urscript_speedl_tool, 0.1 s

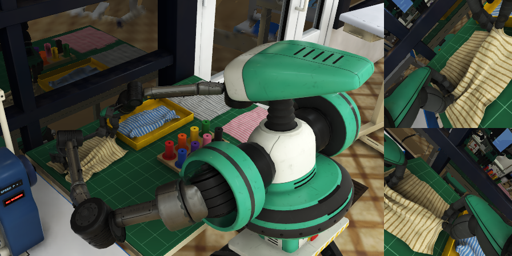R -250 904 1254, 0 100 1, -83 -1 55, 0, tips 15 41 123, 23 54 125, 6 53 124, -10 43 56, -22 42 51. L -366 949 1119, 0 100 1, 54 1 -84, 0, tips 16 -40 123, 24 -54 125, 6 -54 124, -10 -43 56, -22 -42 51. Base. Camera 1764, 2 57 82, 100 -4 0

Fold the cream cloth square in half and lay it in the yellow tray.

speedl(in_tool([0.000, 0.000, 0.000, 0.00, 0.00, 0.00]), a=5) # right
rq_move(255) # right
set_thumb([0.000, 0.000, 0.000]) # right
set_index([0.000, 0.000, 0.000]) # right
set_middle([0.000, 0.000, 0.000]) # right
set_ring([0.000, 0.000, 0.000]) # right
set_little([0.000, 0.000, 0.000]) # right
speedl(in_tool([-0.001, -0.004, -0.015, 0.00, 0.00, 0.00]), a=5) # left
rq_move(254) # left
set_thumb([0.000, 0.000, 0.000]) # left
set_index([0.000, 0.000, 0.000]) # left
set_middle([0.000, 0.000, 0.000]) # left
set_ring([0.000, 0.000, 0.000]) # left
set_little([0.000, 0.000, 0.000]) # left
set_base([0.000, 0.000, 0.00])
